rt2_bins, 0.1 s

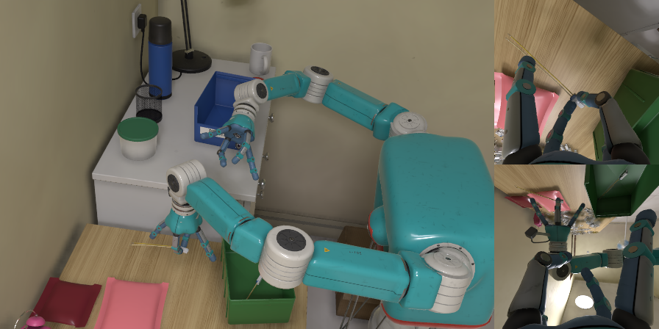R 534 -28 252, 12 92 -38, -70 35 62, 24, tips 0 -19 123, 95 0 110, 0 19 123, -95 0 110. L 617 123 89, 3 -1 -100, -26 -97 0, 6, tips 0 9 123, 78 0 121, 0 -10 123, -81 0 120. Camera 439 1081 1068, 4 -80 -59, -99 -11 9

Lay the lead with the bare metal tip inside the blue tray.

0 128 130 131 127 130 124 207 128 128 128 128 128 128 128 128 128 128 128 128 125 126 140 114 127 138 255 128 128 128 128 128 128 128 128 128 128 128 128
